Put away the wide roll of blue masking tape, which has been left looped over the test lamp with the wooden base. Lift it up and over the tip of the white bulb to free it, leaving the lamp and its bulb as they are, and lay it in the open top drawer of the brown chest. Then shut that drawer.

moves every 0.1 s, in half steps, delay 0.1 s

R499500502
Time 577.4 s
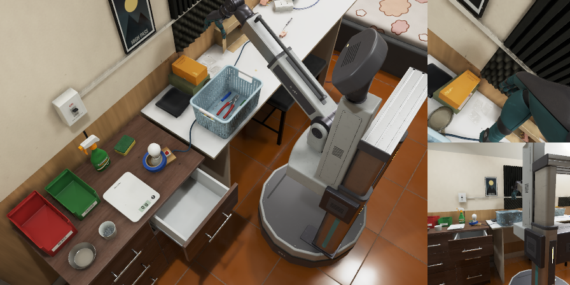C555 R485812632500600501421499562093t515490622i521603619m504605623r487605619l472601598e524774601

Rt500498500i500502499
Rt500491498i500510495m500506497r500503499
Rt499482493i500519488m500514492r500507496l499506496
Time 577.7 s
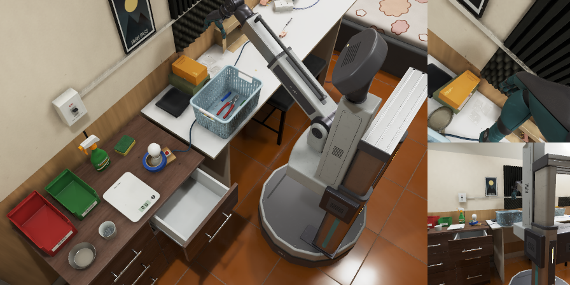C555 R485812632500600501421499562093t515487622i521606618m504606622r487606619l472601598e524773601

Rt500478487i500521485m500521486r500519487l499511492
Rt501481485i500517485m500520485r500521485l498517485
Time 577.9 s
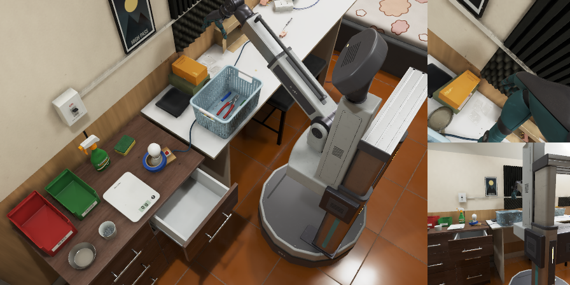C555 R485812632500600501421499562093t514474616i521620609m504618616r487613615l471607595e524773601

Rt499490490i500510489m500511489r500517487l498515484
Rt500496494m500507492r500507493
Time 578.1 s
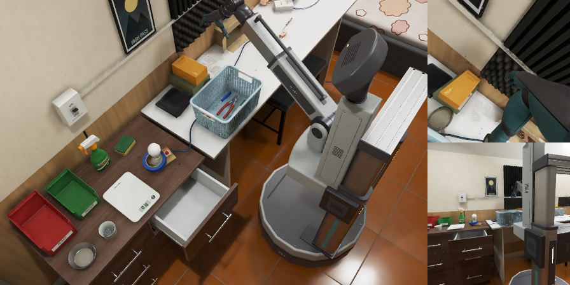C555 R485812632500600501421499562093t515464607i521629601m504629607r487627605l470618585e524773601

Ri500502498r500505494
Rm500501500r500501498
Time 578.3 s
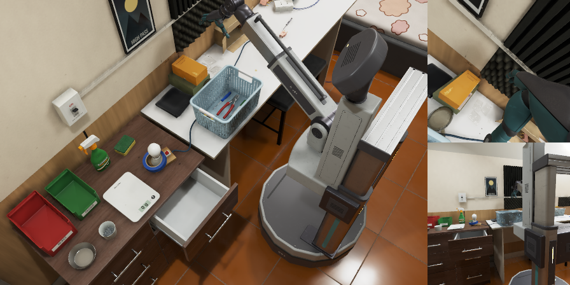C555 R485812632500600501421499562093t515463605i521630599m504631603r487630602l469622580e524773601

R497504493t500503502i500496504m500496505r500497503l501498502
R494508484499500502500t500505503i500495505m500496505r500496504
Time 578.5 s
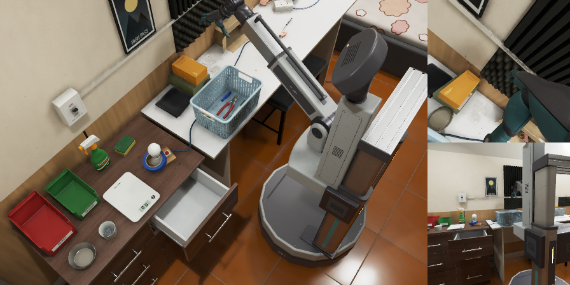C555 R485812632500600501421499562093t515463605i521630600m504630605r487630601l469622580e524774601

R484516466495502504500t500502502i500497503m500498502
R474524445491502506500t500506504i500496502m500497501
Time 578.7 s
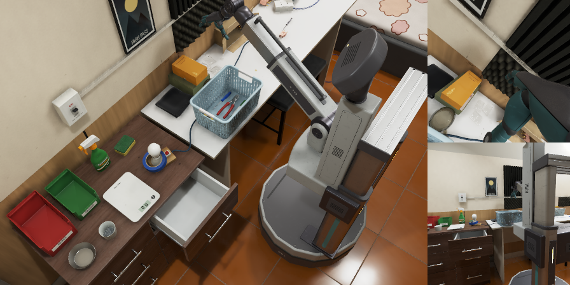C555 R484813630499600500421499562093t515466607i521627603m504628607r487628604l469620582e524774600

R464532427490504508500t500502501i500498501m500498501l499502498
R459538413489504510500m500499501l500501500
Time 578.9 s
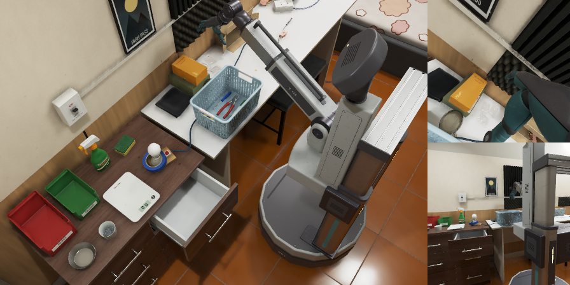C555 R480817620495600496422499563093t515469609i521625604m504626608r487627604l469620581e522779592

R456540407488504511500t500499499
R457540405488504511500
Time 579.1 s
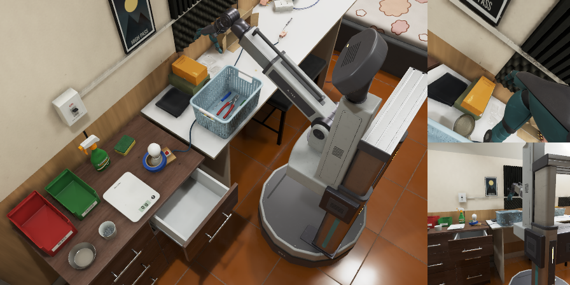C555 R476820612493599493423499564093t515469609i521625604m504626608r487627604l469621581e521781588

R457542405488504511500l500499501
R457542405488504511500
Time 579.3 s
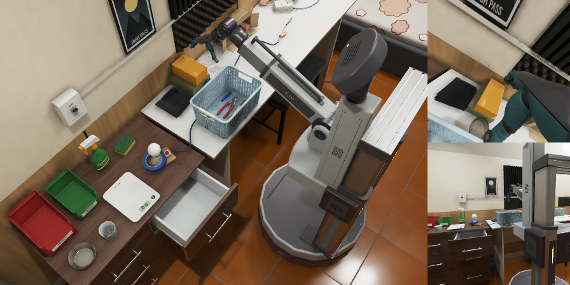C555 R470826599487598488425498566093t515468608i521625604m504627608r487627604l469620582e518788576

R456540407488504511500
R456540407488504511500
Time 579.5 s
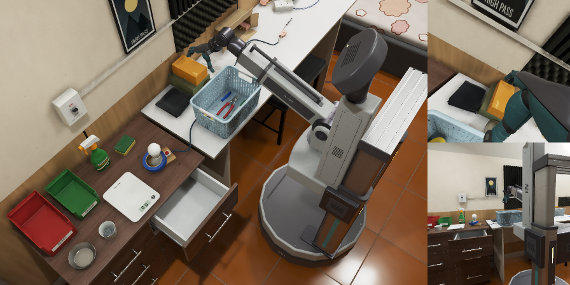C555 R465830588483597484426498567093t515468608i521625604m504627608r487627604l469620582e516793568

R457542405488504511500
R457542405488504511500
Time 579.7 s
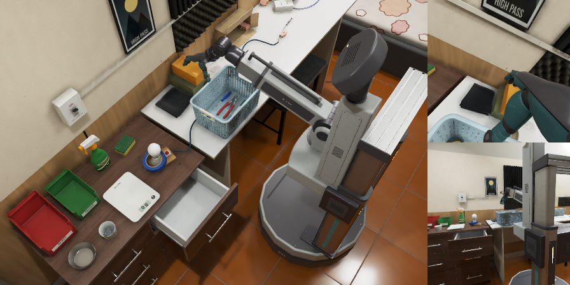C555 R460835577479596481427498568093t515468608i521625604m504627608r487627604l469620582e514797560

R456542407488504511500
R456540407488504511500
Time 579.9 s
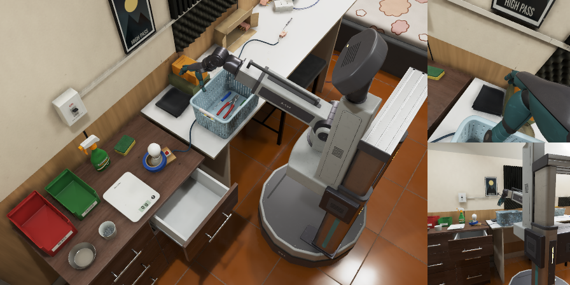C555 R455839567474594477428498570093t515468608i521625604m504627608r487627604l469620582e511802552

R457540408488504511500
R457542408488504511500
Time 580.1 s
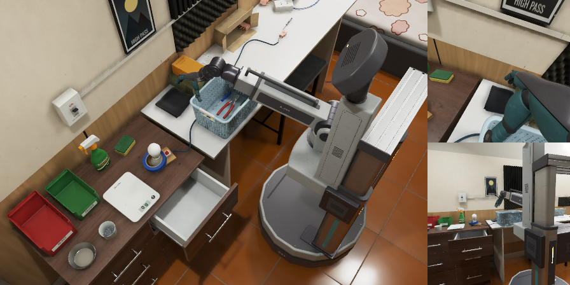C555 R450844556470592474429498571093t515468608i521625604m504627608r487627604l469620582e509807544

R457542405488504511500
R457540405488504511500
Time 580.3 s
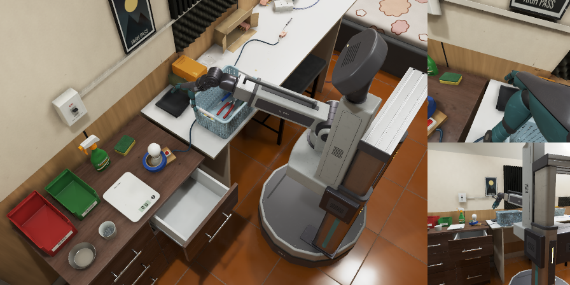C555 R445848545466589470431498572093t515468608i521625604m504627608r487627604l469620582e507812536

R457540408488504511500
R457542408488504511500
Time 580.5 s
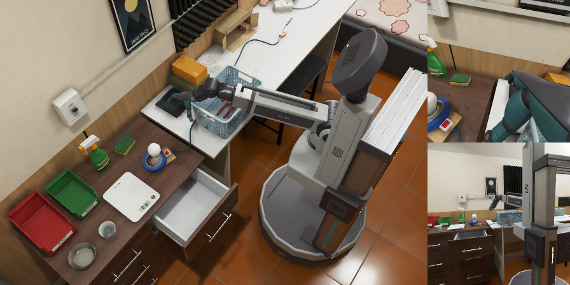C555 R440853535462586467432498573093t515468608i521625604m504627608r487627604l469620582e504817528

R456542407488504511500
R457542408488504511500
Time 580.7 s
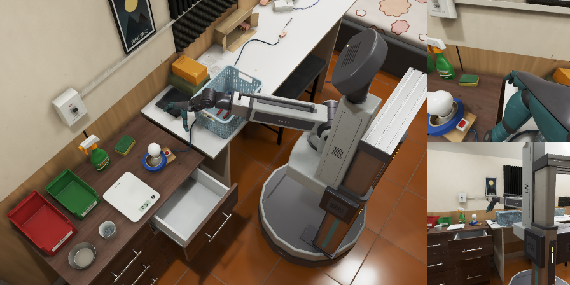C555 R436856527459584465433498574093t515468608i521625604m504627608r487627604l469620582e503819524

R457546415488504511500
R459550428487504513500
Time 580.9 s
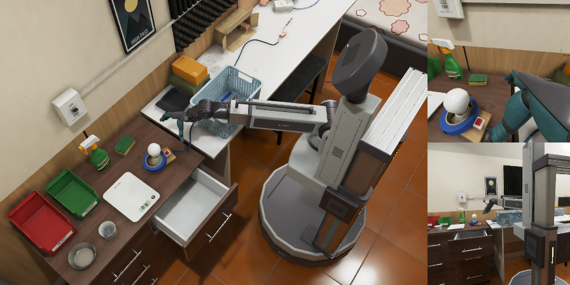C555 R430862514454580461434499576093t515468608i521625604m504627608r487627604l469620582e498827513

R462554444487504513500
R469552460487504513500
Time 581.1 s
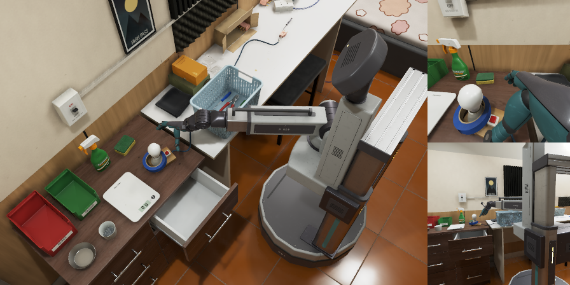C555 R425868507449576458436499577093t515468608i521625604m504627608r487627604l469620582e496834508

R478544476489504510500
R486530488493504507500
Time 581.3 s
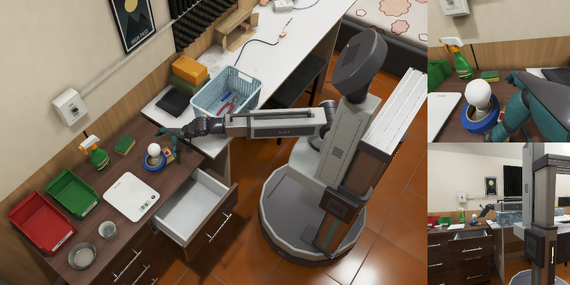C555 R422873504446572456437500577093t515468608i521625604m504627608r487627604l469620582e494839506

R492516497495502504500
hold
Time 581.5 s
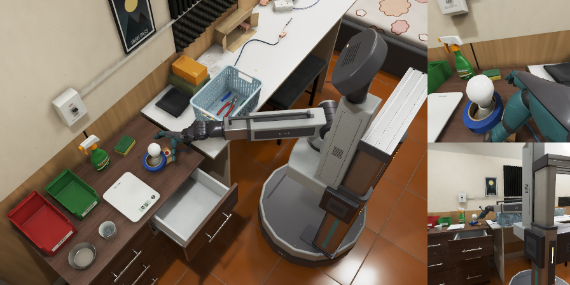C555 R421875503444570455437500578093t515468608i521625604m504627608r487627604l469620582e494842506

hold
hold
hold
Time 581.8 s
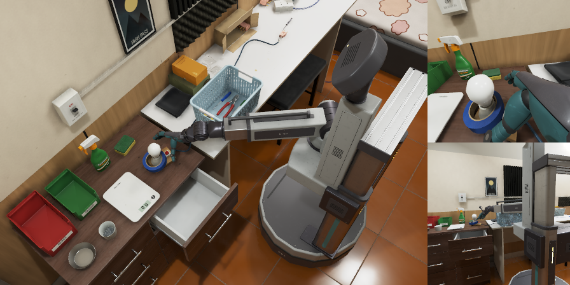C555 R421875503444570455437500578093t515468608i521625604m504627608r487627604l469620582e494842506

hold
R499498504
hold
R499500504
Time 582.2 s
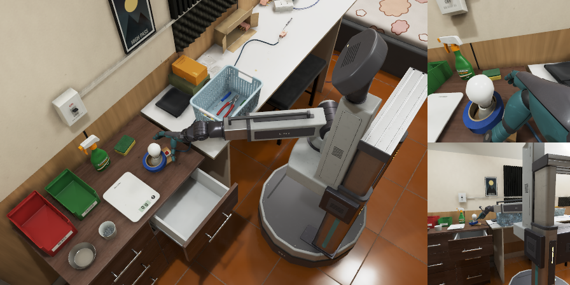C555 R421875503444570455437500578093t515468608i521625604m504627608r487627604l469620582e494842506

hold
R501500503
hold
R496504499
R491510496
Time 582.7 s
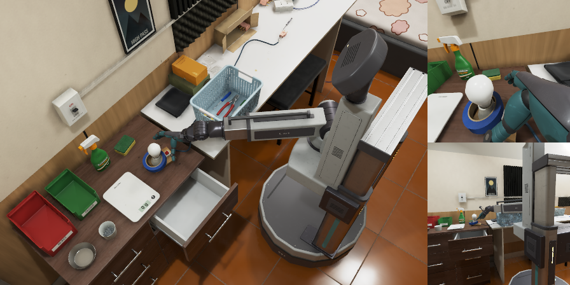C555 R421875503444570455437500578093t515468608i521625604m504627608r487627604l469620582e493842506

R481516492497502501500
R476522489
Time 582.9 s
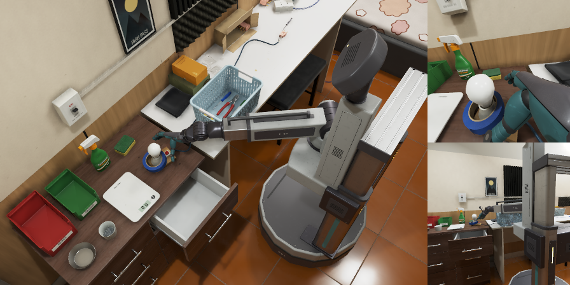C555 R420876503444570455438501578093t515468608i521625604m504627608r487627604l469620582e492843505

R473528487497502501500
R471526486497502501500
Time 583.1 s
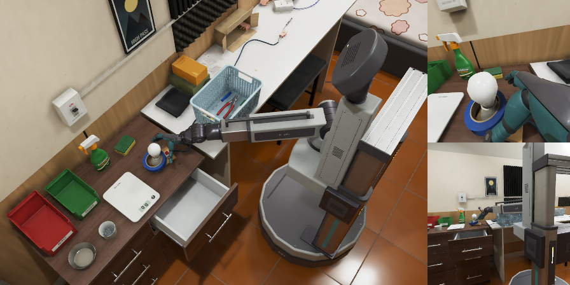C555 R417879501444569455438501579093t515468608i521625604m504627608r487627604l469620582e489846504

R477522487497502501500
R485518490
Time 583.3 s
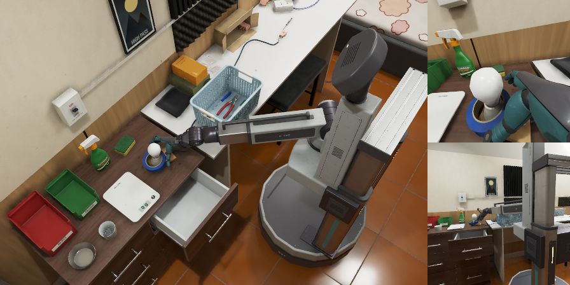C555 R414882499443568454439502579093t515468608i521625604m504627608r487627604l469620582e486848502

R492512495
R494506498
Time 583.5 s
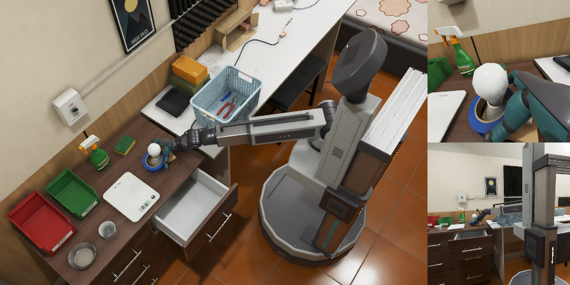C555 R412884498443568454439502579093t515468608i521625604m504627608r487627604l469620582e485850502

hold
hold
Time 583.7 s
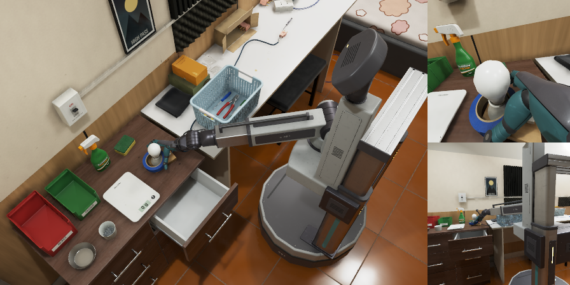C555 R412884498443568454439502579093t515468608i521625604m504627608r487627604l469620582e484850501

Rt500502501i500499501m500497502r500498502l500501499
Rt500504505i500496504m500494505r500495505l501498503
Rt500509507i500493506m500491507r500491507l502495506
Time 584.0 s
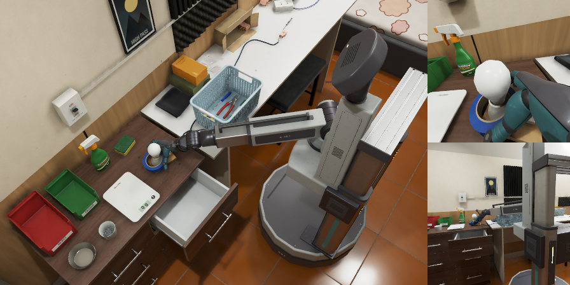C555 R412884498443568454439502579093t515469609i521624605m504625609r487626605l469620582e485850501

Rt500512508i500490508m500489508r500489508l502492509
Rt500512506i500489508m500489508r500489507l502491509
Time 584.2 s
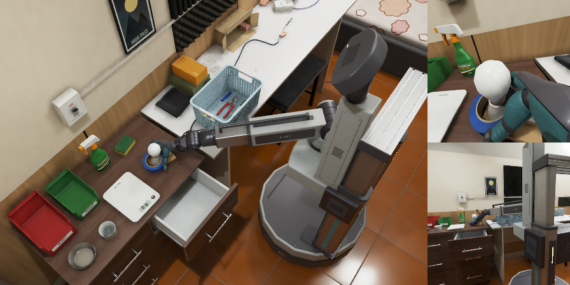C555 R412884498443568454439502579093t515474614i521620609m504620614r487621610l471617586e485850501

Rt500507504i500488507m500489507r500489507l501490508
R499500502t501496500i500489507m500489505r500489506l500490508
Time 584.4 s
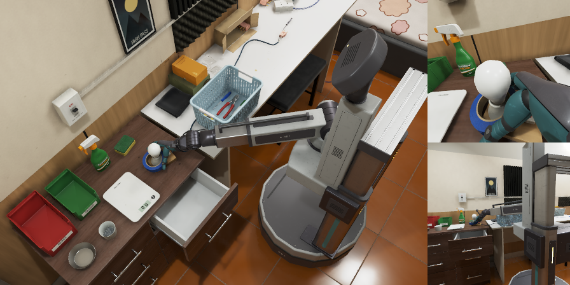C555 R412884498443568454439502579093t515481617i521613614m504613619r487614615l472611592e485850501

Rt500490494i500499501m500494503r500491504l500490507
Ri500504498m500495501r500495502l500495503
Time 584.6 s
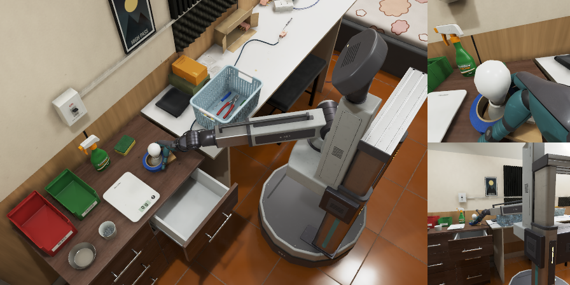C555 R412884498443568454439502579093t515482619i521608616m504608622r487609618l472606595e484850501

Rt500501500i500497501m500499500r500497500l500497502
Rt500514505i500489504m500495501
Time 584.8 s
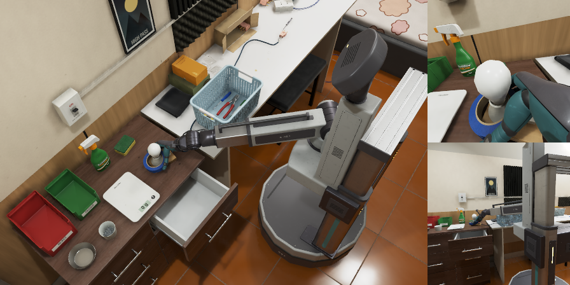C555 R412884498443568454439502579093t515476615i521610616m504604623r488604619l472601599e484850501

Rt501522507i500484505m500493501r500499500
Rt500521505i500487504m500492501r500498500l500497502
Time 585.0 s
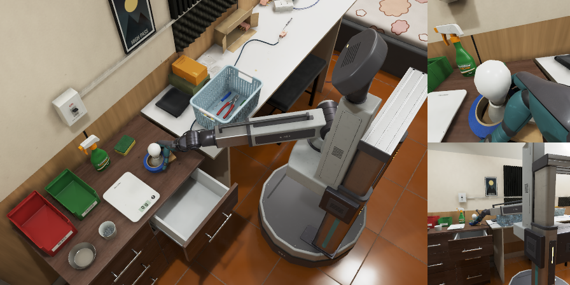C555 R412884498443568454439502579093t515480617i521605618m504604623r488603619l472600599e484850501

Rt500519504i499486504m500490501r500494500l500496502
Rt499517503i499484504m500489501
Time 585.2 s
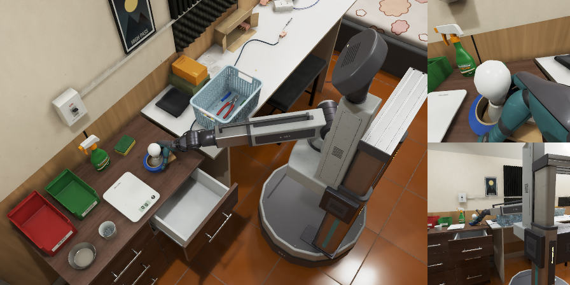C555 R412884498443568454439502579093t516485620i522605618m504604623r488602619l472599600e484850501

Rt498517502m500488501r500496501
Rt497517502r501495501
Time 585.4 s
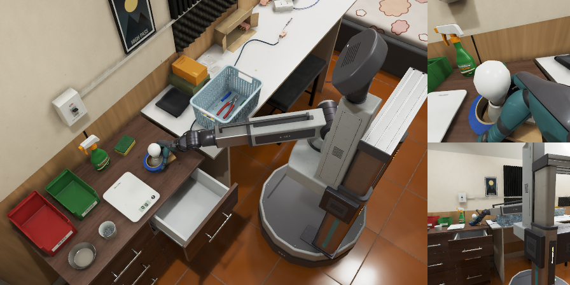C555 R412884498443568454439502579093t517485621i521605619m504604623r487600619l472596601e485850501

hold
hold
R501496503497500501500
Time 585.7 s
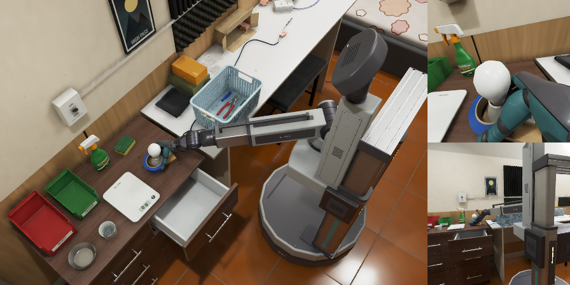C555 R412884498443568454439502579093t517485621i521605619m504603623r487600619l472596601e485850501

R502492504496500502500t496516501i500484504m501488501r501496501
R505484508497500505500
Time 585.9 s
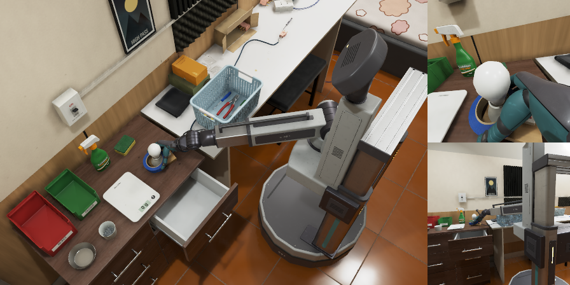C555 R412884498442567453439503579093t517485621i521605619m504603623r487600619l472596601e485850502

R507476512493500507500
R508468513491498511500t495515501
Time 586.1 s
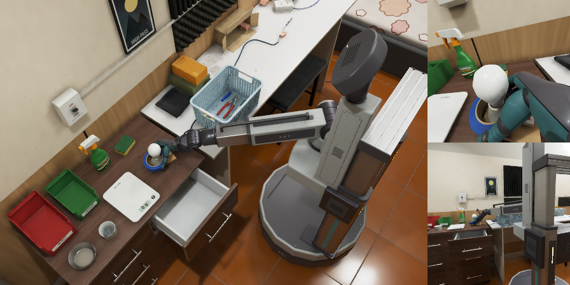C555 R413881499441564452439503579093t516485620i522605619m504604623r487600619l472596601e486849503

R508460513491496511500
R507450512492490509500
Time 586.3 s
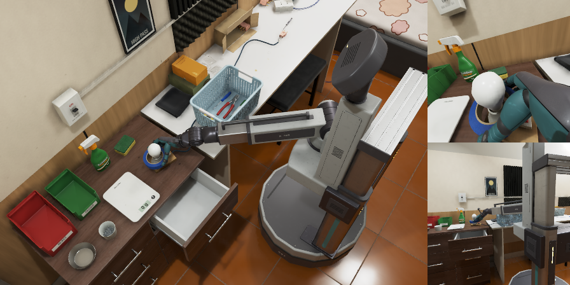C555 R413878500439561450438503578093t516485620i522605619m504604623r487600619l472596601e488848504

R503442509494486506500
R500436507496482502500
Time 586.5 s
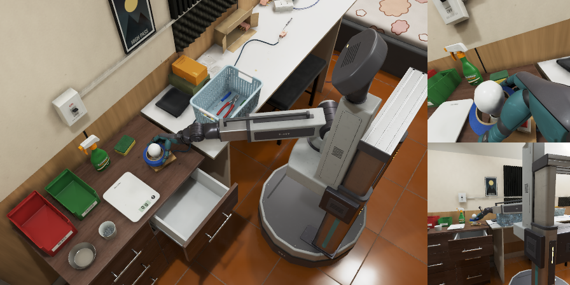C555 R414871500440558444434503575093t515485620i522605619m504604623r487600619l472596601e489843509

R497430505499478502500
R497426505499476502500
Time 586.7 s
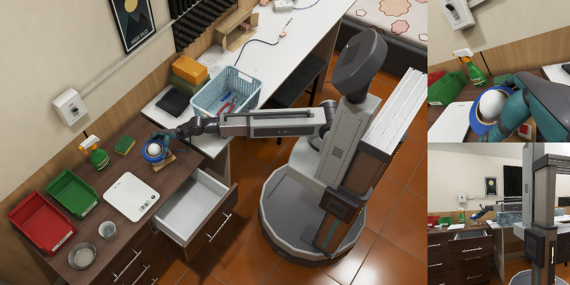C555 R414863501445557440428503569093t515485620i522605619m504604623r487600619l472596601e488837512

R497428505499474502500
R497434505499478502500t497514501i499483504r501495501
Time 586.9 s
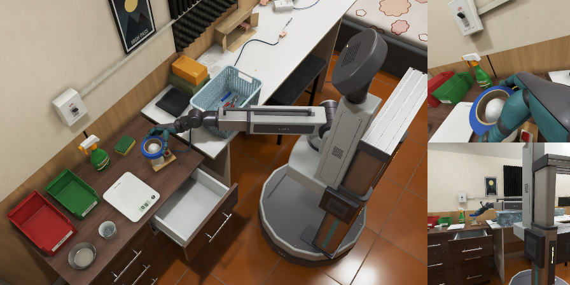C555 R414855501450557435422503562093t515485620i522605619m504604623r487600619l472596601e487830516

R497444505500482500500
R498460503500486500500
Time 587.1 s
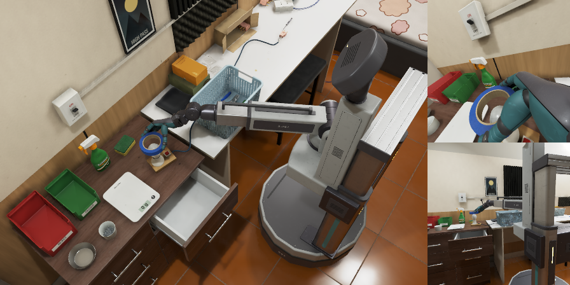C555 R414849501455557431418503556093t515485620i522604619m504604623r488600619l472596601e485825519

R498476503497492501500
R501490503497496501500
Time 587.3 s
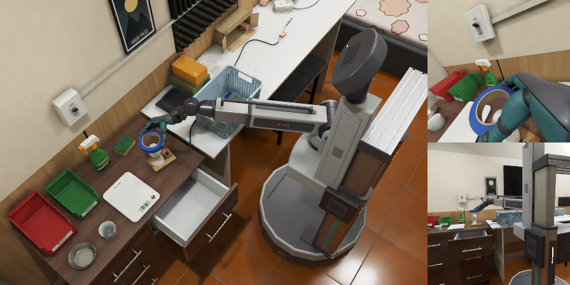C555 R414846501458557430416503554093t515485620i522604619m504603623r488600619l472596601e484823520

R501496503
Rt498513501i498484504
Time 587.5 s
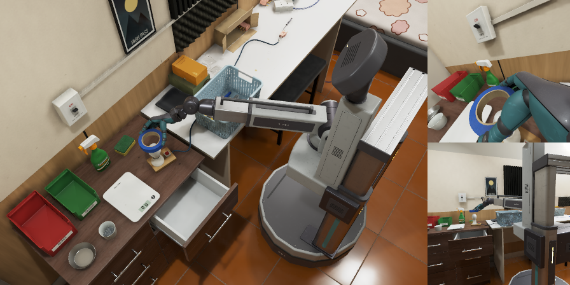C555 R414846501458557429415503553093t515484620i521604619m504603623r488600619l472596601e484823521

hold
R502500501
R507500493503496499500
R515500481507490500500
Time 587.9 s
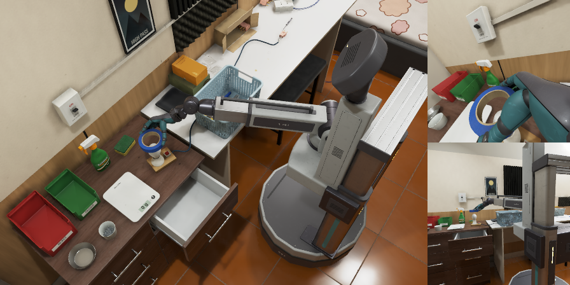C555 R414846501458557429415503553093t515484620i521604619m504603623r488600619l472596601e485823520

R530498462513480499500
R544498443517470499500
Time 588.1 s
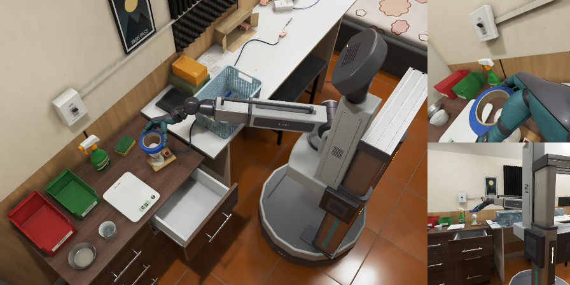C555 R416846498462560429413501548093t515484620i521604619m504603623r488600619l472596601e486822518

R556500429522462500500
R561506421524458499500
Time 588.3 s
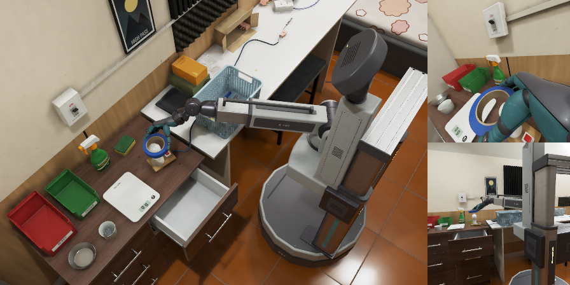C555 R420846492468563430409499541093t515484620i521604619m504603623r488600619l472596601e487821517

R560516419524460499500
R557528423522462500500
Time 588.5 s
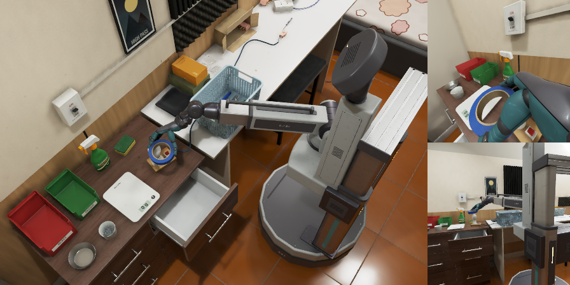C555 R429848481481572433403496522093t515484620i521604619m504603623r488600619l472596601e491819509

R553544430520464499500
R550556435518466498500
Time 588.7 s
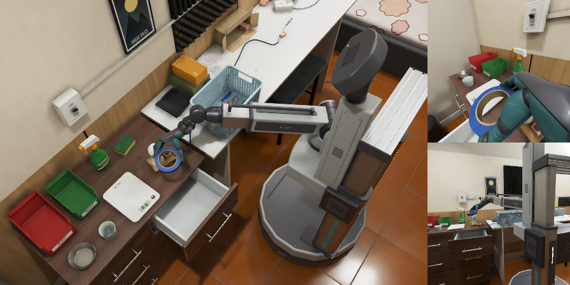C555 R435852473490577437401495509093t515484620i521604619m504603623r488600619l472596601e493821504

R548562438517468499500
R547564440517468499500
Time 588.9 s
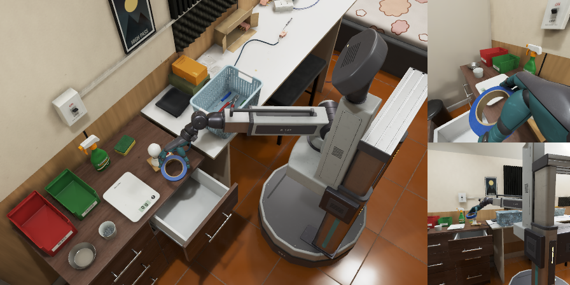C555 R441859466498581442400495496093t515484620i521604619m504603623r488600619l472596601e495825499

R547566440517468499500t499514502r501495501
R545564441517470499500
